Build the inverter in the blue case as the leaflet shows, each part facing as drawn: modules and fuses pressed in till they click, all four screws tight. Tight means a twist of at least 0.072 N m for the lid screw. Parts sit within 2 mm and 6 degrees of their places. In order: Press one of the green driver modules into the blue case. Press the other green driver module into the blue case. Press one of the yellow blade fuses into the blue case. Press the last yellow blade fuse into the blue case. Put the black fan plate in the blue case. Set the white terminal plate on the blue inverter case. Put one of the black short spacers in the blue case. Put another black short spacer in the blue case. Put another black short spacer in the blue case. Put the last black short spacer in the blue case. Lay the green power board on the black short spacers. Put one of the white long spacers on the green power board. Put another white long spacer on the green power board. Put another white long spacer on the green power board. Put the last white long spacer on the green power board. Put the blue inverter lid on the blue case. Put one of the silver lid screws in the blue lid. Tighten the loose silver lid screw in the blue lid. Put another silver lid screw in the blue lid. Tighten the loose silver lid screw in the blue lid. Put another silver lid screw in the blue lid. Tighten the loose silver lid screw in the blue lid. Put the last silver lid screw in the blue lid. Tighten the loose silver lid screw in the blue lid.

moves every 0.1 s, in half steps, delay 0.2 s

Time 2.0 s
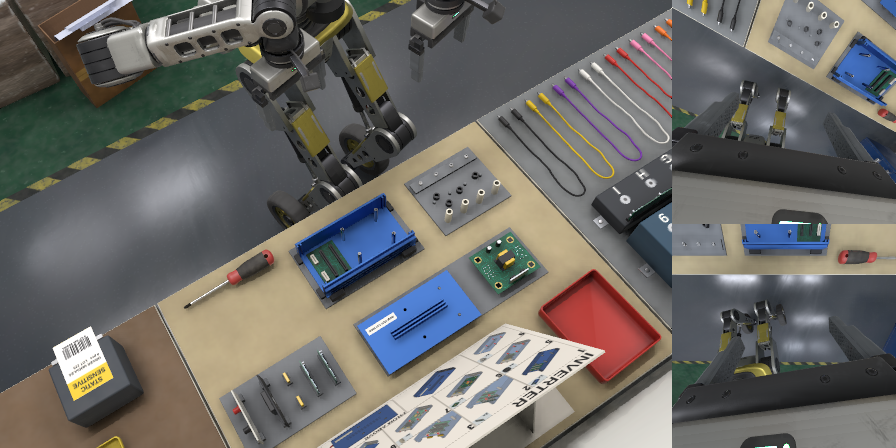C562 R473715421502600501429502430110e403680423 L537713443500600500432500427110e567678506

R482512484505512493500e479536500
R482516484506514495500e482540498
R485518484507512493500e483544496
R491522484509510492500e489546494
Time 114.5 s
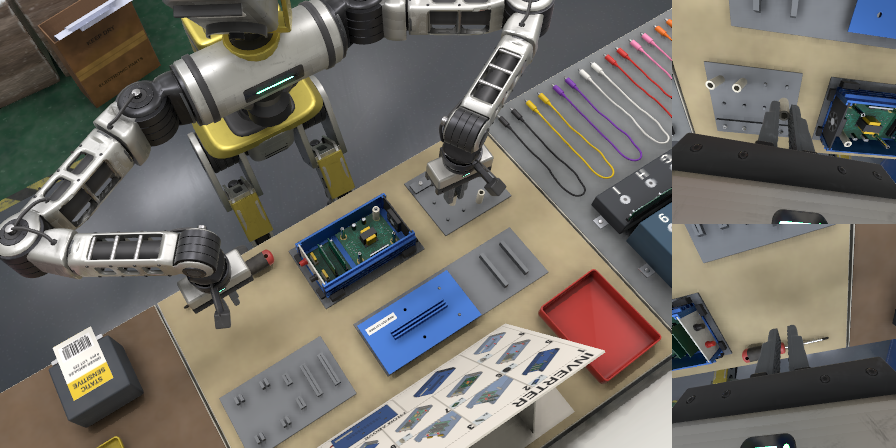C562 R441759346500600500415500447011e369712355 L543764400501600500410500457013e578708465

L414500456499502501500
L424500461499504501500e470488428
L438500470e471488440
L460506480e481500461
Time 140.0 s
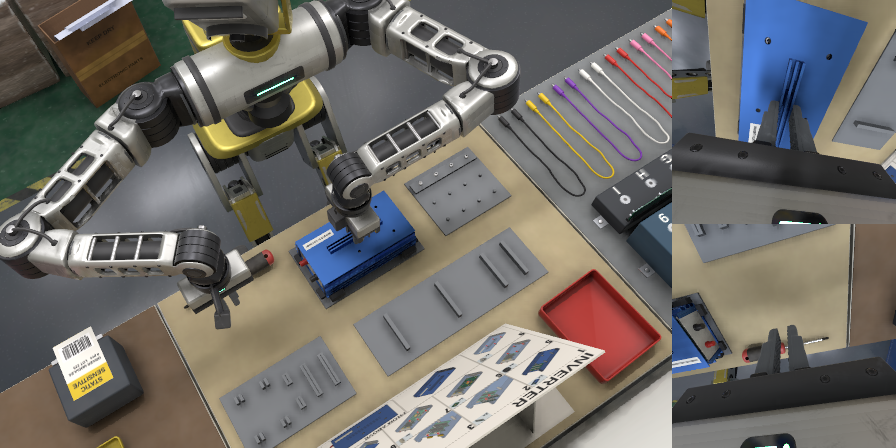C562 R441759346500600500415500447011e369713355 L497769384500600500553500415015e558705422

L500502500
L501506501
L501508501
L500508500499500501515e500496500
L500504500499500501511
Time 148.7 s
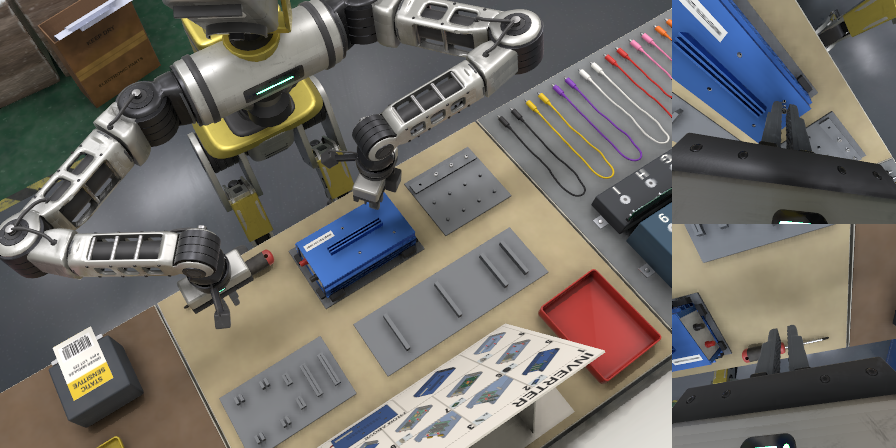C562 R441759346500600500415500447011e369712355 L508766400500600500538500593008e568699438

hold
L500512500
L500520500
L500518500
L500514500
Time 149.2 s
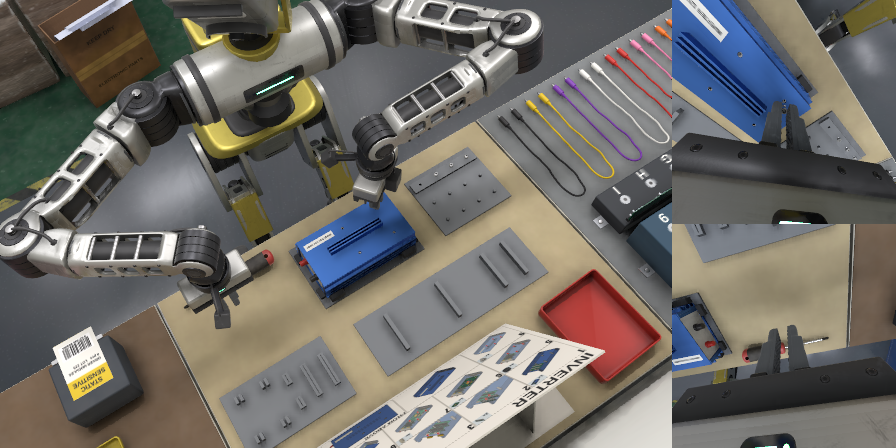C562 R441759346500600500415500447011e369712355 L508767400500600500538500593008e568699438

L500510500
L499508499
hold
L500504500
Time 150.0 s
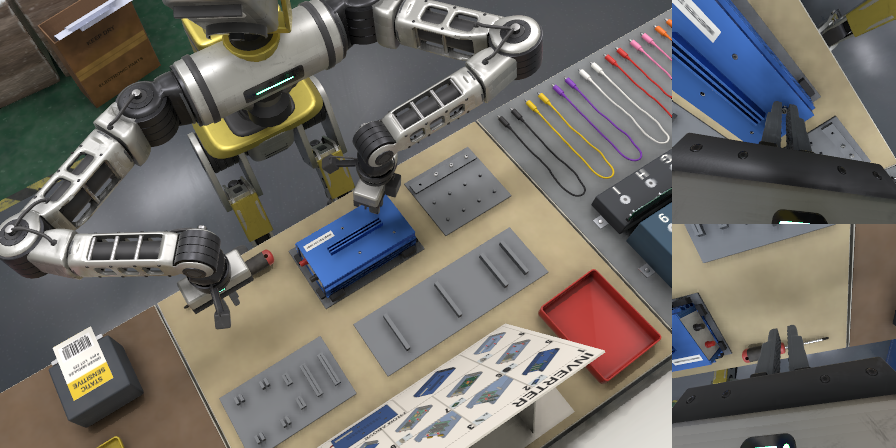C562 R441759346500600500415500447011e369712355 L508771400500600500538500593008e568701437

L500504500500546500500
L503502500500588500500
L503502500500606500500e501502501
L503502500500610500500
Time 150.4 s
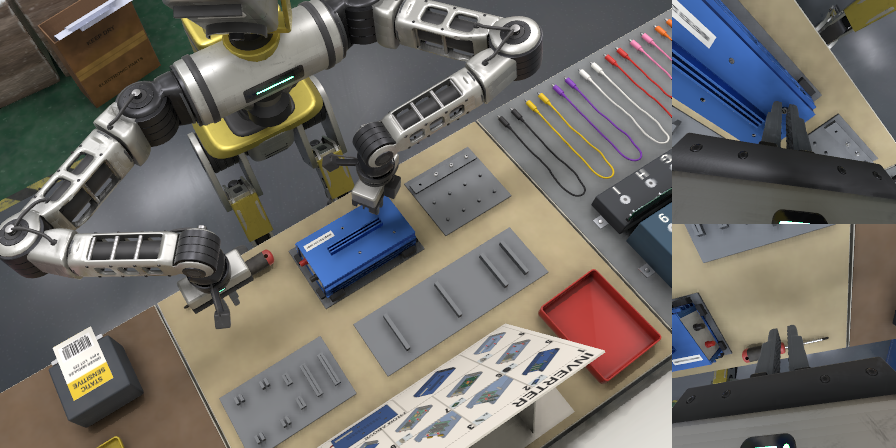C562 R441759346500600500415500447011e369712355 L508771400500600500551500586008e568702437

L503502500500610500500
L503502500499610499500
L503502500499612499500e500498500
L503502500499612499500
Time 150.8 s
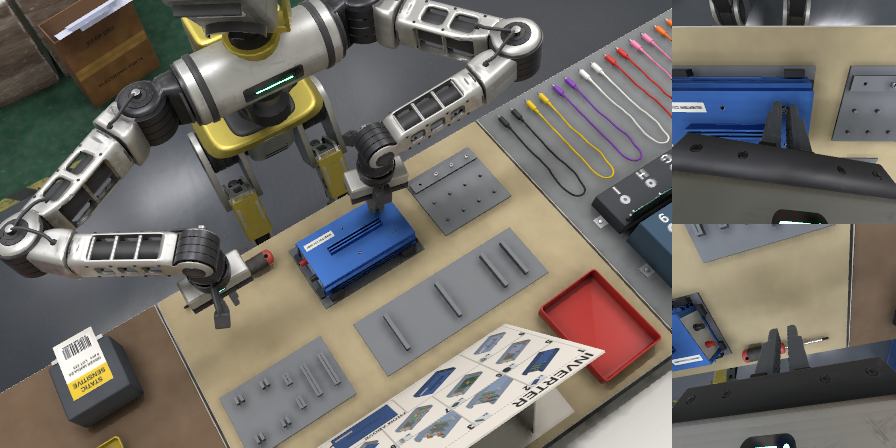C562 R441759346500600500415500447011e369712355 L508771400499600500597501522008e569703437

L503502500500610500500
L503502500500610500500
L503502500499610499500e501500501
L503502500499610499500
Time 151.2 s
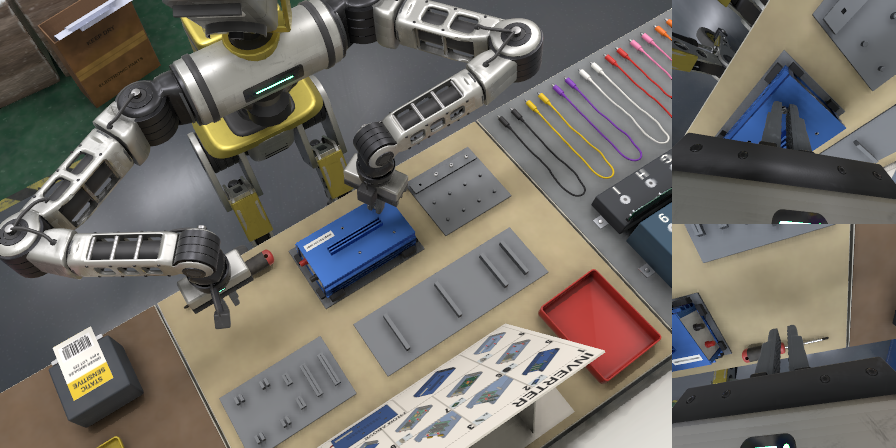C562 R441759346500600500415500447011e369712355 L508771400499600500582501442008e569703437

L504502499500612497500
L504502499499612499500
L504502499499610499500e501500501
L504502499499610499500
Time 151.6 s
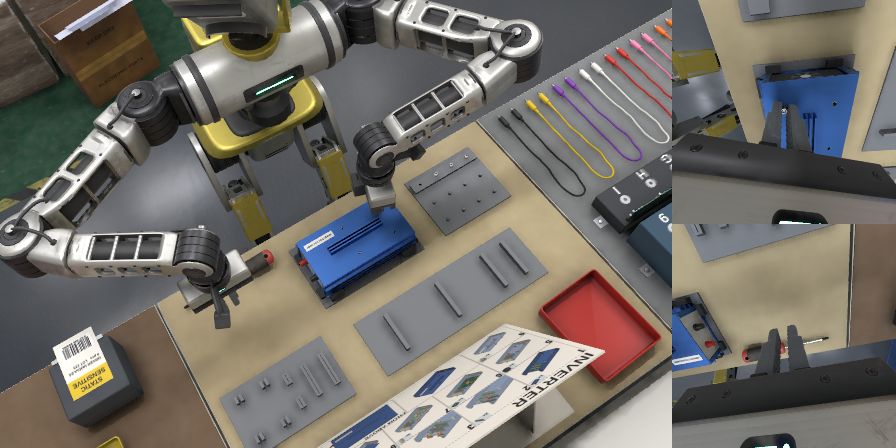C562 R440759346500600500415500447011e369712355 L508771400500600500512500401008e569704437

L504502499500610497500
L504502499499610499500e500502500
L504502499500610500500
L503502497499612499500
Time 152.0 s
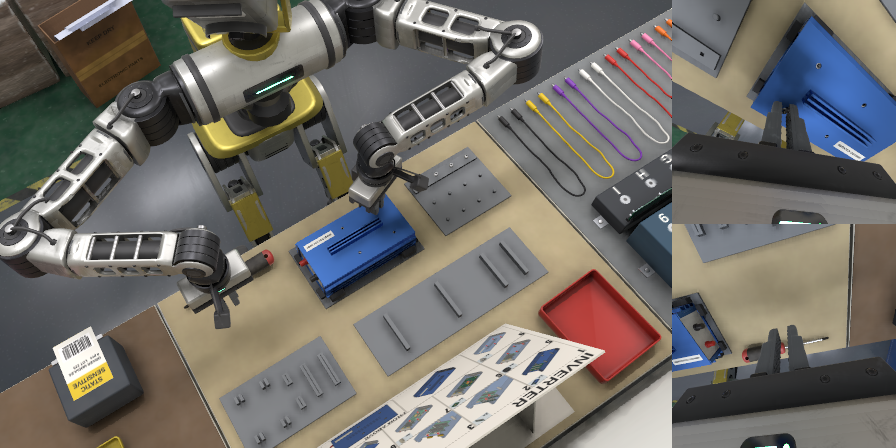C562 R440759346500600500415500447011e369712355 L508771400500600500435500424008e569705437

L501502499499612499500e499498499
L501502499499602499500
L501502499499564499500
hold
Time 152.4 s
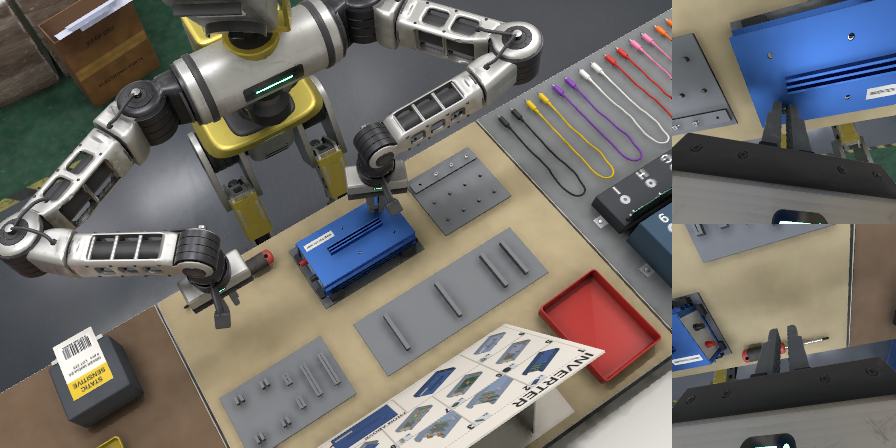C562 R441759346500600500415500447011e369712355 L508771400499600500400499498008e569705437

L501502499500504500500
hold
hold
L501502499500500500515
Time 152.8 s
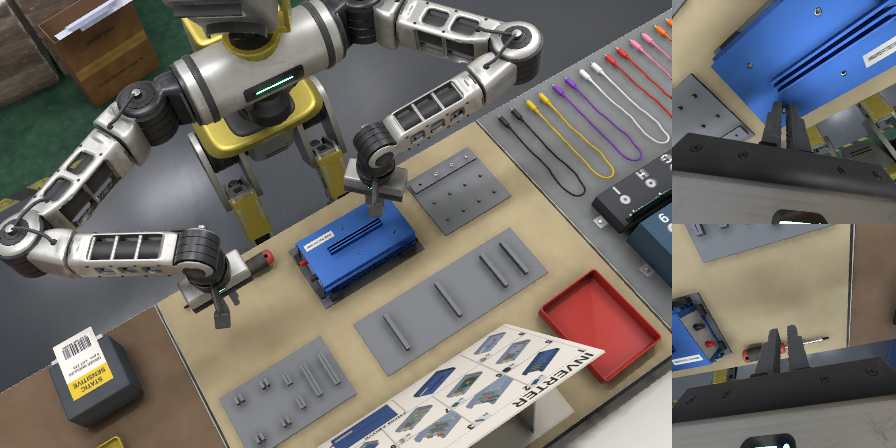C562 R441759346500600500415500447011e369712355 L508771400500600500404500527008e569705437

L501502499500500500506
hold
hold
L500500500500492500500
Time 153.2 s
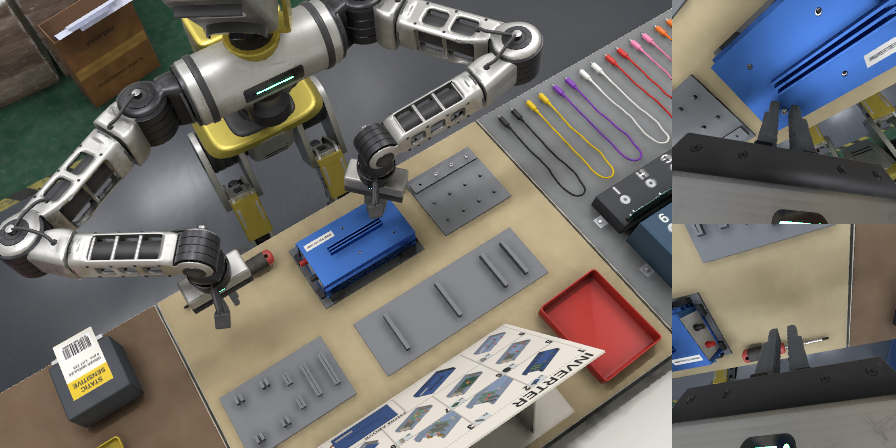C562 R441759346500600500415500447011e369712355 L508772400500600500404500527014e569705437

L500500500500452500500
L500500500500412500500
L500500500501394499500e497492497
L500500500501390499500
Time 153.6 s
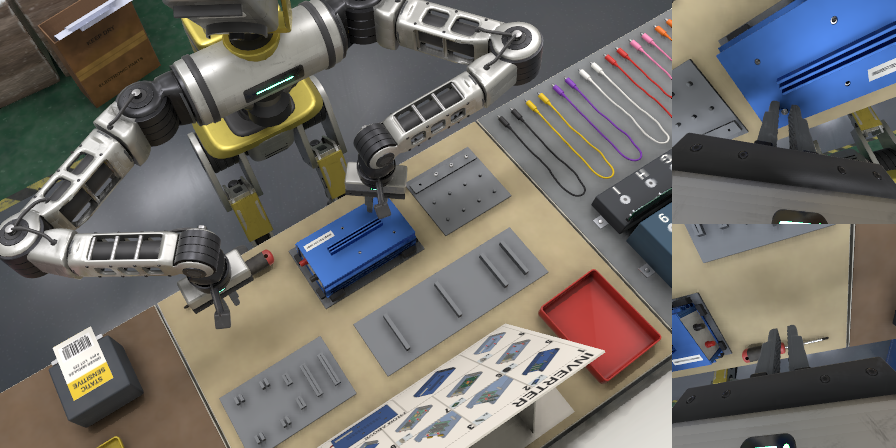C562 R441759346500600500415500447011e369712355 L508772400500600500400500502014e569705437

L500498500500390500500
L500500500500390500500
L500500500500390500500
L500500500500390500500e501494501
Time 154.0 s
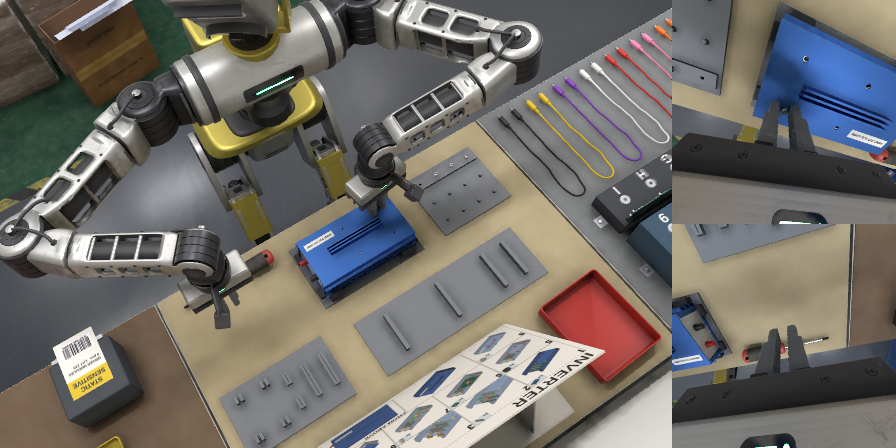C562 R441759346500600500415500447011e369712355 L508772400500600500431500428014e569704437

L500500500500390500500
L500500500500390500500
L500500500500390500500
L500500500500390500500e501494501
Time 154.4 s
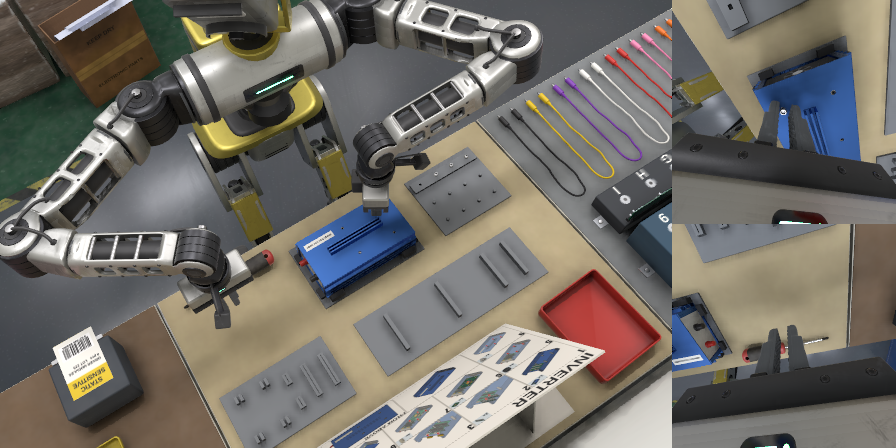C562 R441759346500600500415500447011e369712355 L508772400500600500507500400014e569704437

L500500500500390500500
L500500500500390500500
L500500500500390500500e501498501
L501500501500390500500
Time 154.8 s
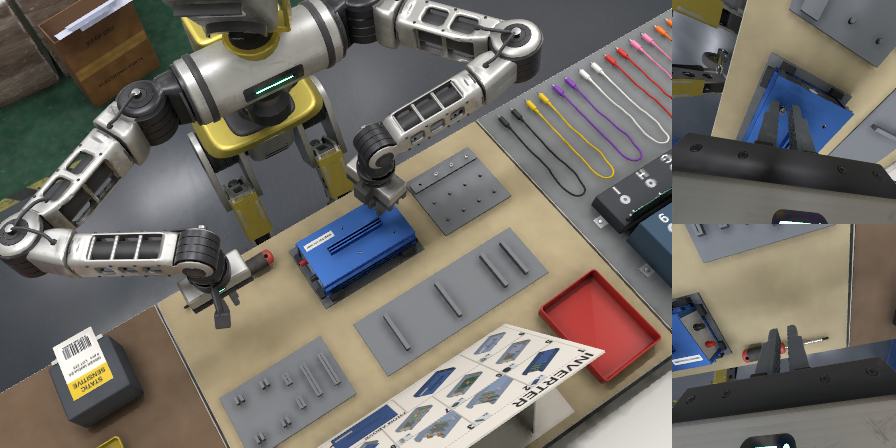C562 R441759346500600500415500447011e369712355 L508772400500600500579500438014e569703437

L500500500500390500500e501496501
L500500500500390500500
L500500500501390501500e497490500
L500500500501390501500
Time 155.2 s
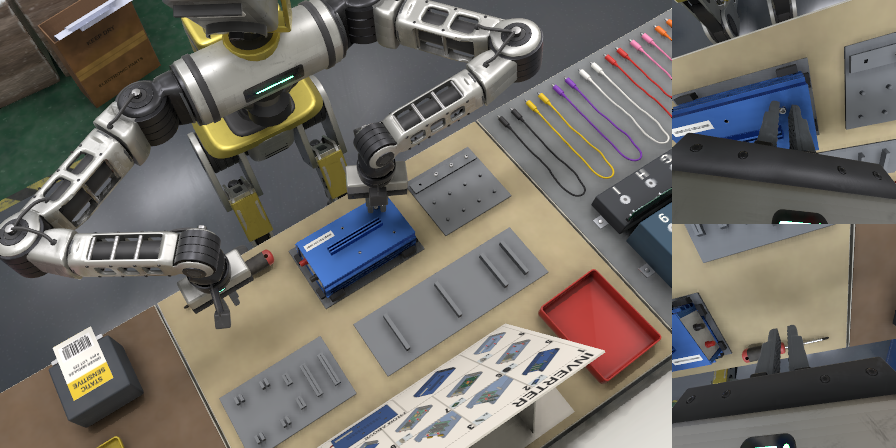C562 R441759346500600500415500447011e369712355 L508772400500600500599500517014e569703437

L500500500500390500500
L500500500501398499500
L500500500501436499500
L500500500500476500500
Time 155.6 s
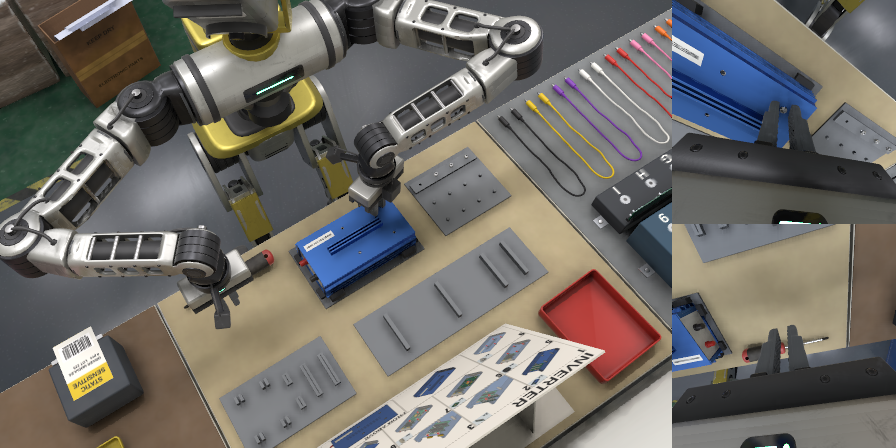C562 R441759346500600500415500447011e369712355 L508772400500600500554500584014e568702437

hold
L500500500500502500486
L500500500500502500500
hold
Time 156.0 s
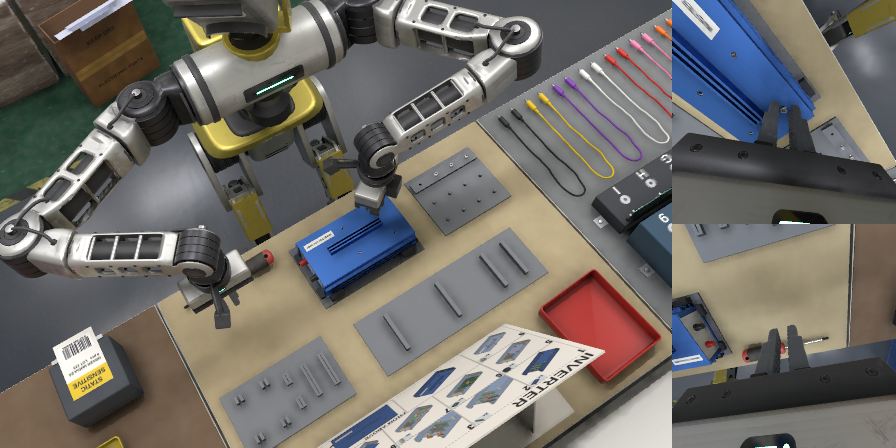C562 R441759346500600500415500447011e369712355 L508772400500600500537500593014e568702437

hold
L500500500500508500500
L500500500500546500500
L500500500500588500500
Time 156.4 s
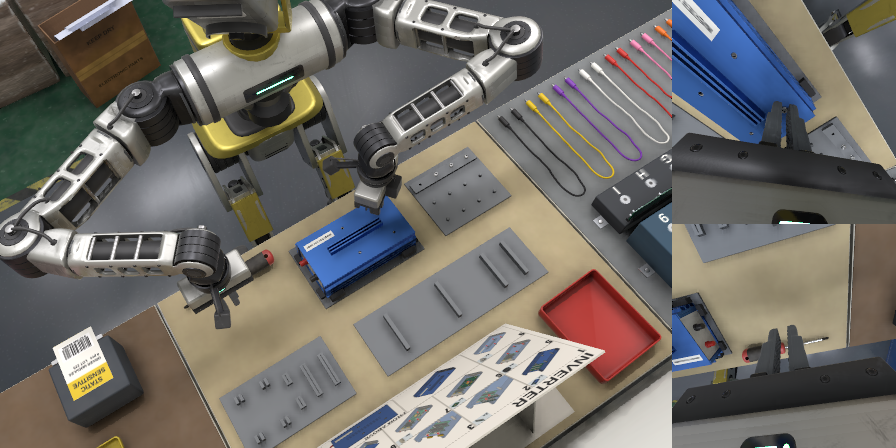C562 R441759346500600500415500447011e369712355 L508772400500600500538500593008e568702437

L500500500500606500500e500498500
L501500501500610500500
L501500501500610500500
L501500501499610499500
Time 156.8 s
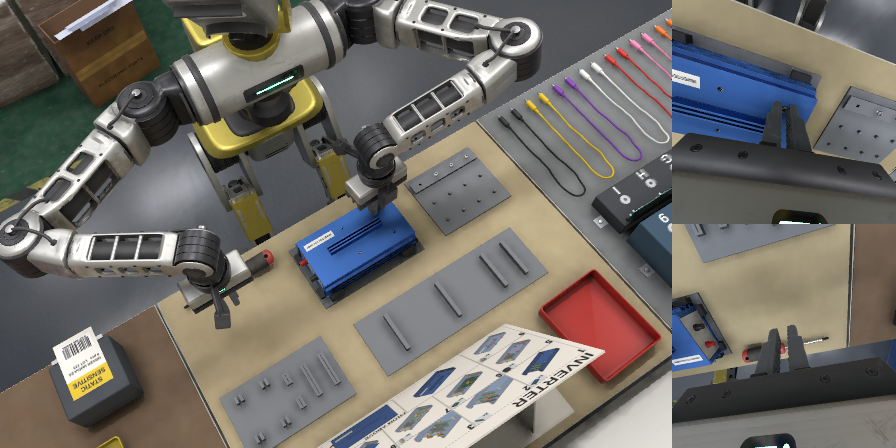C562 R441759346500600500415500447011e369712355 L508772400500600500586500551008e568702437

L503500503499610499500e501500501
L503500503500610500500
L503500503501610499500
L504500502500610497500e499498499
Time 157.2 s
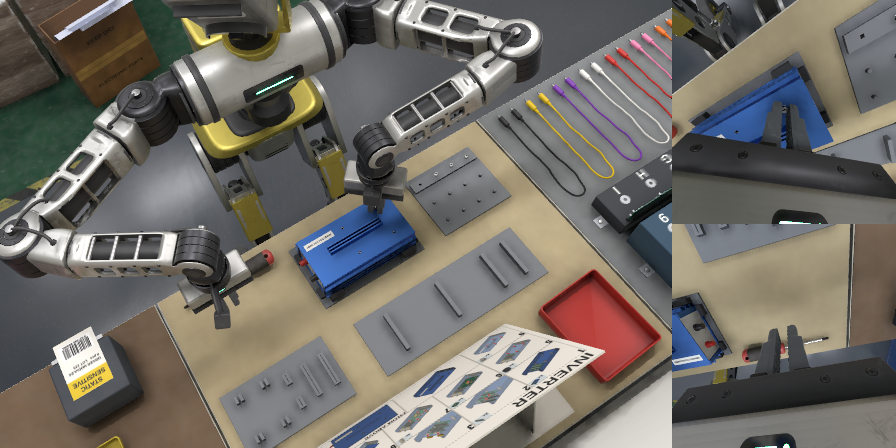C562 R441759346500600500415500447011e369712355 L508772400500600499598500480008e569703437

L504500502499610499500
L504500502499610499500
L506500500500610497500
L506500500500610497500e500498500
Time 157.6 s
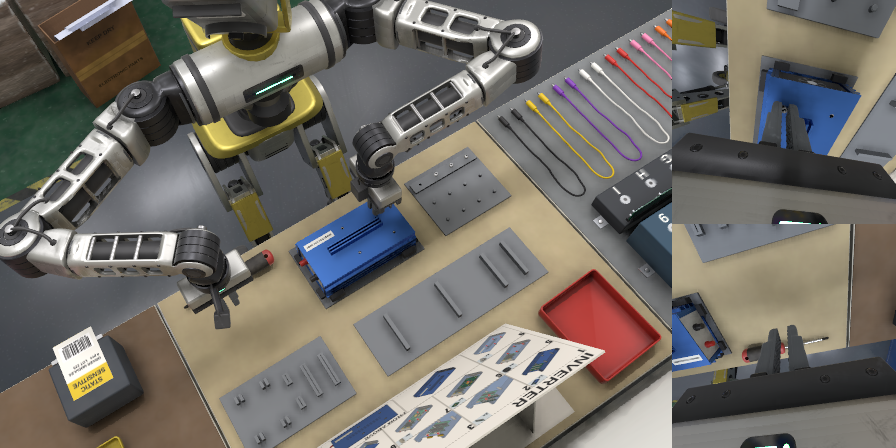C562 R440759346500600500415500447011e369712355 L507772400499600500542500409008e569704437

L506500500499610499500
L506500500499610499500
L507500499499608499500
L506500497499608499500e500498500
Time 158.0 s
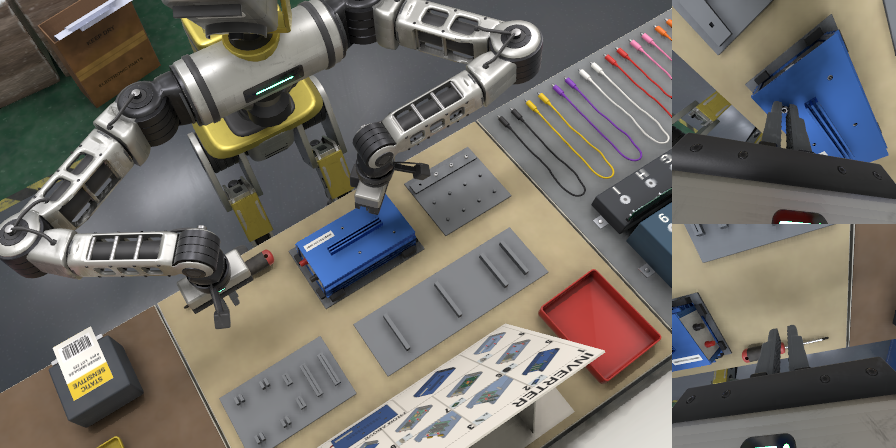C562 R440759346500600500415500447011e369712355 L507772400499600500460499408008e569704437

L506500497499610499500
L506500497499610499500
L504500496499610499500
L503500497499602499500e499496499
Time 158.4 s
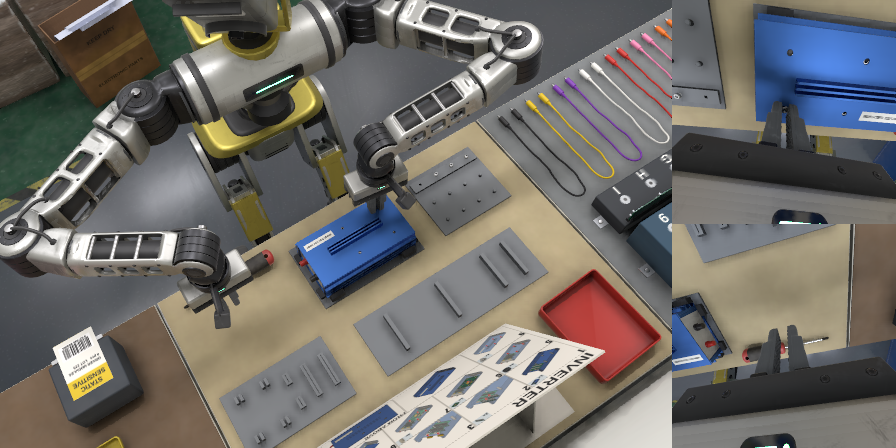C562 R441759346500600500415500447011e369712355 L508772400499600501405499468008e569705437

L503500497499564499500
hold
hold
hold
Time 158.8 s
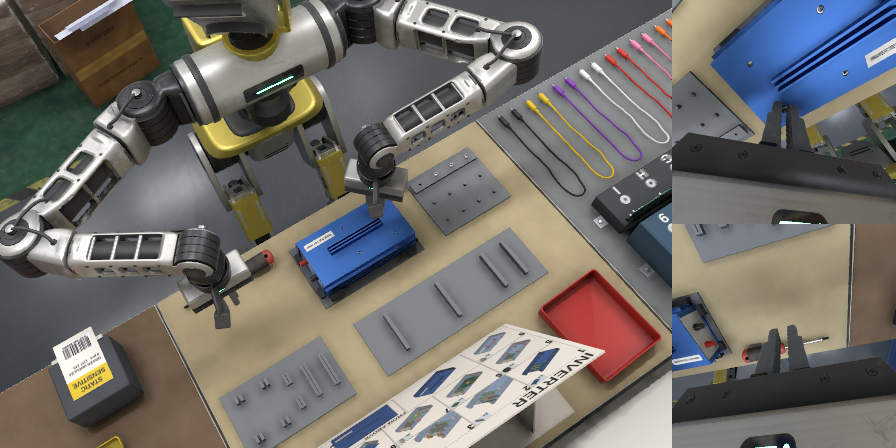C562 R440759346500600500415500447011e369712355 L508772400500600501404499527008e569705437

L503500497499500499515
L503500497499500499506
hold
L499500499
L499500499499474501500
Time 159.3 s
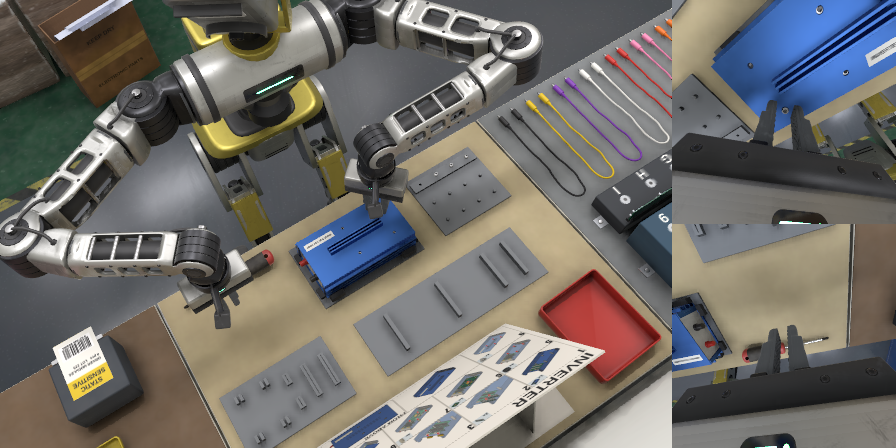C562 R441759346500600500415500447011e369712355 L508772400500600501404500527020e569705437

L500500500500430500500
L500500500500400500500
L500500500500390500500e501496501
L500500500500390500500
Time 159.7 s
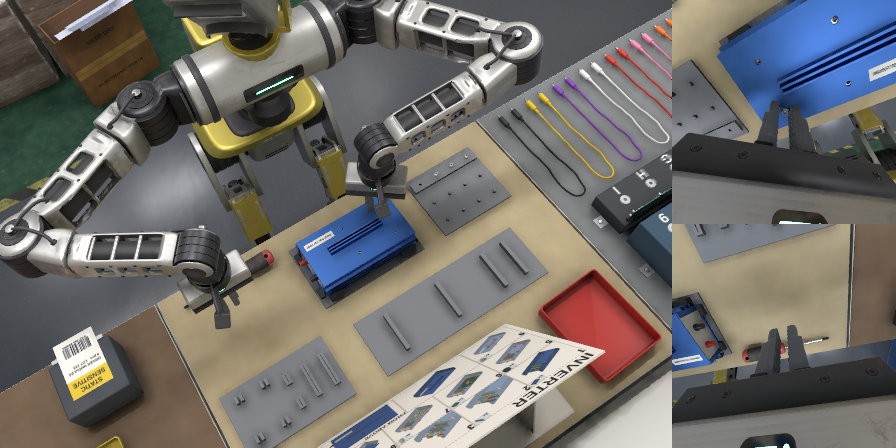C562 R441759346500600500415500447011e369712355 L508772400500600500400500503014e569705437

L500500500500390500500
L500500500500390500500e501496501
L500500500500390500500
L499498501500390500500
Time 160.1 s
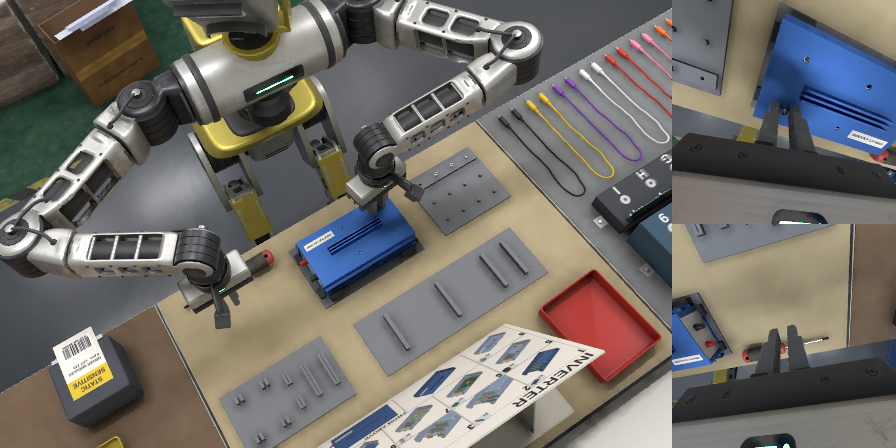C562 R441759346500600500415500447011e369712355 L508772400500600500431500428014e569705437

L499500501501390501500e501496501
L500500500501390501500
L501500499500390500500
L500500500500390500500
